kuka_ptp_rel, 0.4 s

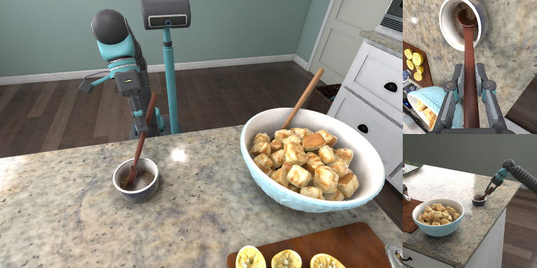R joints 2 8 52 9 90 -99, 585 22 1047, 51 14 -85, -84 -13 -53, 16. Torso joints 149. Camera 1031 68 1401, -72 18 -67, 22 97 2

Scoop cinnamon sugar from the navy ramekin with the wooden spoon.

PTP_REL {A1 -6.89, A2 3.19, A3 -5.51, A4 -8.82, A5 3.36, A6 2.49}
GRIP(0.0)
